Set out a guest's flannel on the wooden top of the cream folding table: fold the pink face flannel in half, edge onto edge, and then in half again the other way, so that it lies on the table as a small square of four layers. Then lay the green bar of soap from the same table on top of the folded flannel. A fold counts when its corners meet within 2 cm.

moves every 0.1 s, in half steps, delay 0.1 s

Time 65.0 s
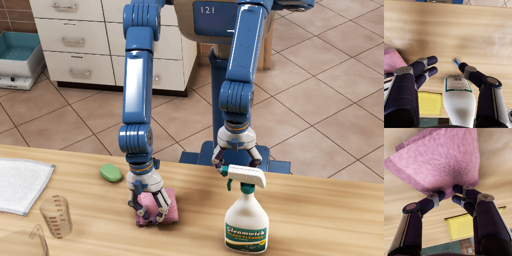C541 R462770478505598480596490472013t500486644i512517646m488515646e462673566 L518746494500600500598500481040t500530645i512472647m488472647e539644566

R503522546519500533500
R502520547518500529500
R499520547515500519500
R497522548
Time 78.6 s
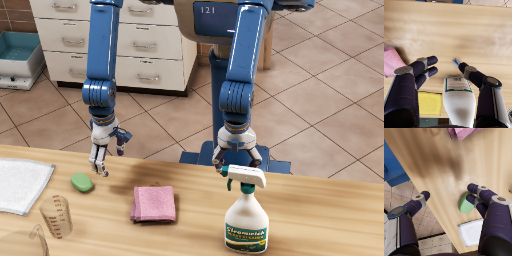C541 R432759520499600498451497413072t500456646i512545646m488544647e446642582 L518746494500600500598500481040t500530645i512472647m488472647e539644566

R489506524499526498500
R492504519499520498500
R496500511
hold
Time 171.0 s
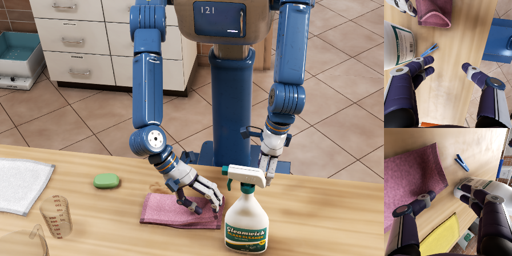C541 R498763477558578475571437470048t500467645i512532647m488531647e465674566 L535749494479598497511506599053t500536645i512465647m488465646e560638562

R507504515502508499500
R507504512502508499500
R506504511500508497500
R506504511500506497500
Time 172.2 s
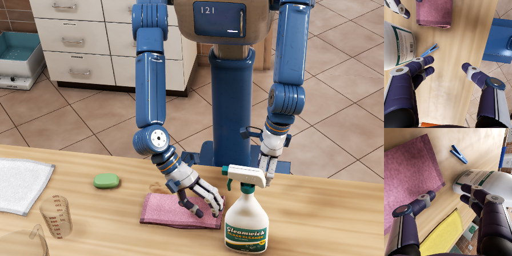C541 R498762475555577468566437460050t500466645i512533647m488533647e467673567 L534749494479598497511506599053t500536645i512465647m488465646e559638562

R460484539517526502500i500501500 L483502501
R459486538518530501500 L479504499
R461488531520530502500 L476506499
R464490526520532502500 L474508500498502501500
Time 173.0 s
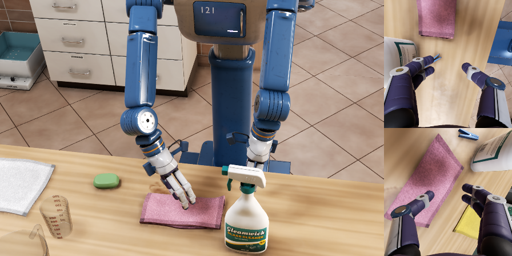C541 R482760484539587470543454422054t500464645i512535647m488535647e465659571 L525752492479598496512506599053t500536645i512465647m488465646e553642561

R469498519520532502500 L470510501
R471498518520530502500 L470510498
R471498518520532502500 L470512498500502503500
R472502520521532504500 L466514496
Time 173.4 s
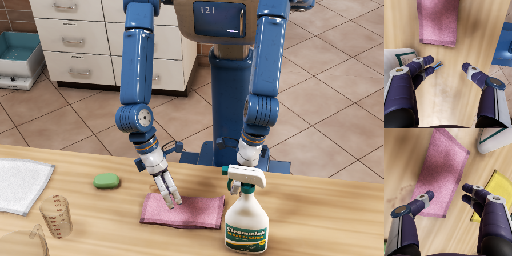C541 R474760487531592475525467409054t500464645i512535647m488535647e463657571 L519755491479598497513506599053t500536645i512465647m488465646e548646560

R474504518521532504500 L462516494
R475506517520530502500 L460520491500502500500
R477506516520530502500 L459522490
R480508516520530502500 L459522490
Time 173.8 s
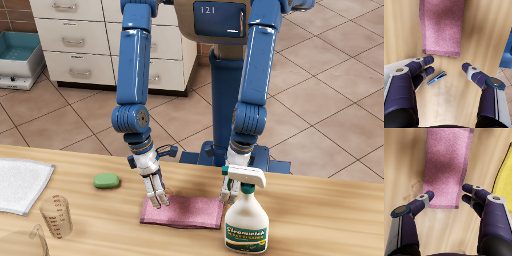C541 R468761489524595482504481402054t500464645i512535647m488535647e462658571 L512759488479598498514505599054t500536645i512465647m488465646e544652558

R482508516517528502500 L461522490
R487506516514522502500 L471516495
R493504513511516501500 L479510499
R497504512 L488502502
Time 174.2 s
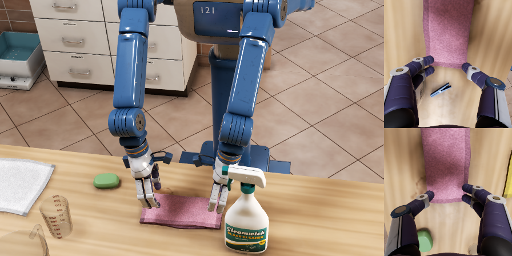C541 R464763491520597490487492401054t500464645i512535647m488535647e460660570 L505763485479598498514505599054t500536645i512465647m488465646e540660556

R502502512 L495500507
hold
hold
hold
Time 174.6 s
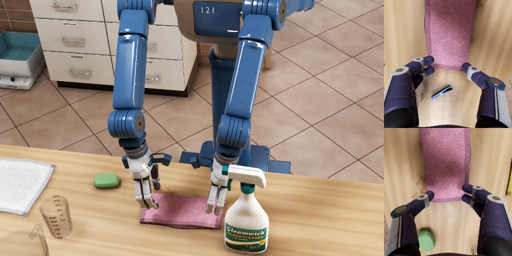C541 R464764491519598491484494401054t500464645i512535647m488535647e460662569 L504764485479598497514506599054t500536645i512465647m488465646e540661556

hold
L501496507
hold
L501496507
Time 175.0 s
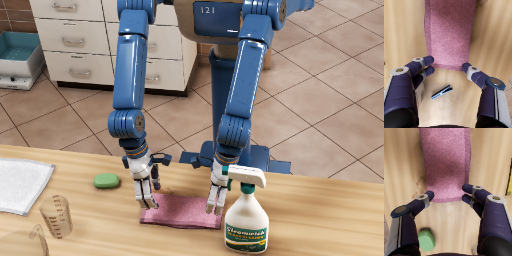C541 R464764491519598491485494401054t500464645i512535647m488535647e460662569 L504764485479598497514506599054t500536645i512465647m488465646e540661556

hold
hold
L499498508
R503506510 L498506507
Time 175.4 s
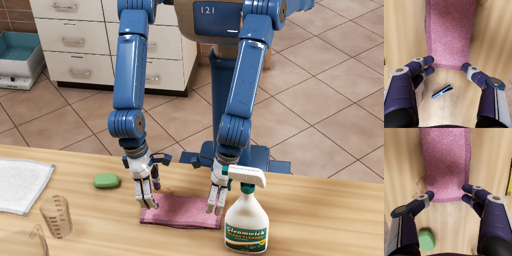C541 R464764491519598491485493401054t500464645i512535647m488535647e460661569 L504764485479598497514506599054t500536645i512465647m488465646e540661556

R500520510502500499500 L496520508
R499532511 L496530508
R499536511 L496530508
R500528510 L499526508
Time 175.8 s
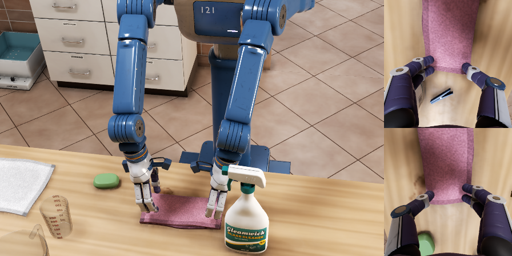C541 R463768491519598491484494401054t500464645i512535647m488535647e459664569 L503768484479598497514506599054t500536645i512465647m488465646e540664555

R503524513 L502522512
R503516513 L501516514
R504510515
L500504513503500500500
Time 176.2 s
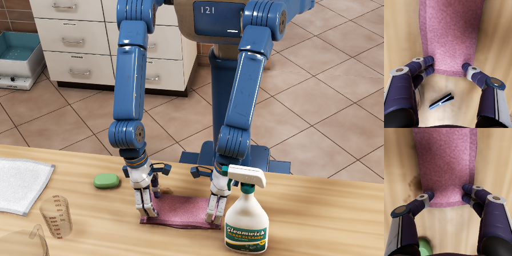C541 R463772490519598490484493401054t500464645i512535647m488535647e458668568 L503772484479598497514506599053t500536645i512465647m488465646e540668554

hold
Rt500499500 L502504512
Rm500499499
hold
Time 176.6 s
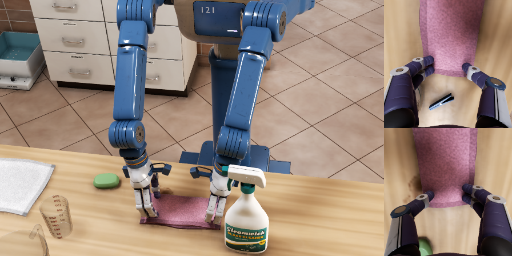C541 R463772490519598490484493401054t500464645i512535647m488535647e458668568 L503772484479598497514506599054t500536645i512465647m488466646e540668553

hold
R504506515503500498500t500499501 L501506514
R504506515502500496500 L494506515501500502500t500500501m500499501
R506506513499500493500t500498501m500500501 L485504517502500506500
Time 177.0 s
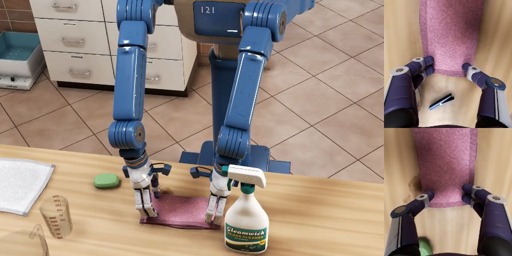C541 R463772490520598491484494401054t500464645i512535647m488535646e458668568 L503772484479598497514506599054t500536645i512465647m488466646e540668553

R506504513500500490500 L476504519502500512500
R506504511497500487500 L469504519501500514500
R506506511496502485500 L464504519501500517500
R506504511496502482500t500499500 L461504518501500517500t500501500
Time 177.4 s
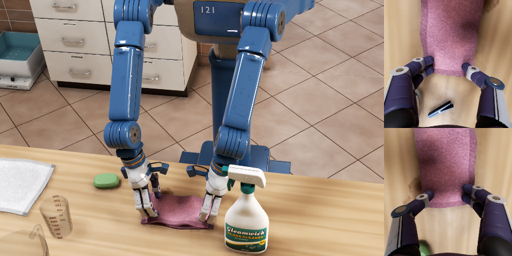C541 R463772490526596488483493402054t500464646i512535647m488535647e457668568 L498772485472596497512507599053t500536646i512465647m488465647e539668554

R506504511498500484500 L462502517501502517500
R507504509498500484500 L461502515501502517500
R506504508496500485500 L462502517501500517500
R506504508496500485500 L465502517500500516500t500501500
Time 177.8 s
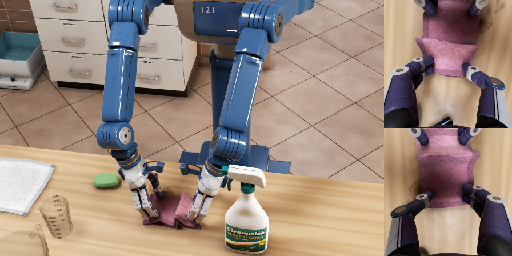C541 R464772490536592486482492402054t500463646i512535647m488535647e453669568 L490772486462592497512509599054t500536646i512465647m488465647e538670554

R507502509496500488500t500500499 L474500516502500512500
R506502511m500501500 Lm500500499
L494502512501500504500t500502500
R505502509
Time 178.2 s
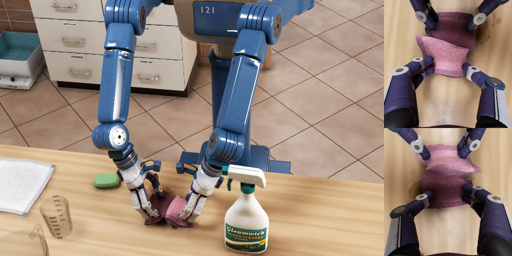C541 R465772490541590483481490402054t500464645i512535647m488535647e451669568 L486772486456590497511509599054t500536646i512465647m488465647e537670554

hold
Rt500500501
R499502511503500500500m500501500 L500500510
R492502512504500505500 L503500510502502499500m500501500
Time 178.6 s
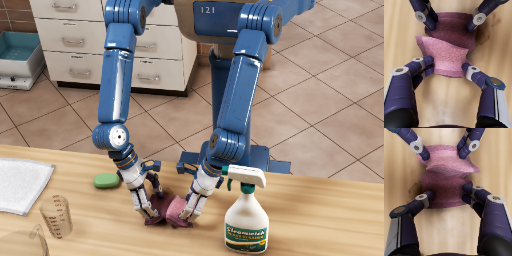C541 R465772490541590483481490402054t500463645i512535647m488535647e451669568 L486772487456590496510509599054t500535645i512465647m488464646e537670554

R483502514503500508500 L505500509500502497500m500501501
R480502513505500509500 L506500511t500502500m500501501
R480504516505500509500 L509500511500500497500
R480504516505498509500 L509500511
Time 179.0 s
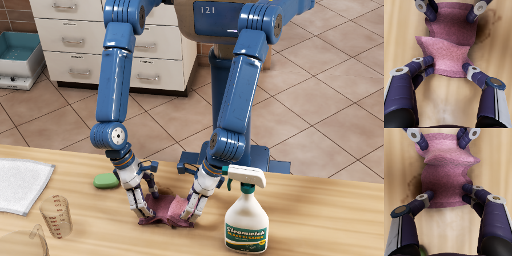C541 R461772490536592485482492402055t500464646i512535647m488535647e451669568 L487772486457590496511509599054t500536645i512465647m488465647e537670554

R480504516505498509500 L507500509500502497500
R480504516505500509500t500501500 L507500509500502497500
R481504518505500509500 L509500511500502497500
R481504518505500509500 L510500510
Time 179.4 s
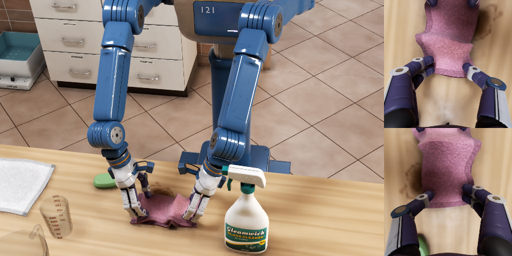C541 R456772491530595487482492402054t500464646i512535647m488536647e450668568 L489772486460591496511509599055t500537645i512465647m488466647e538670554

R482506519505498509500m500499500 L510500510500500497500t500500501
R482506519505498509500t500499500 L507500509502500496500
R488506517503500508500 L506500511
hold
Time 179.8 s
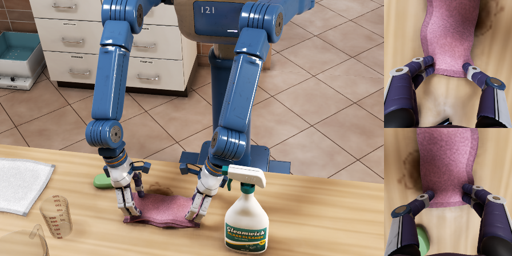C541 R451772492524597489484493402054t500465646i512535647m488535647e449668569 L490772486462592497511508599055t500537646i512465647m488466647e538669554

R501506514503500500500
hold
Lm500499500
R502506516 L502502512500502500500
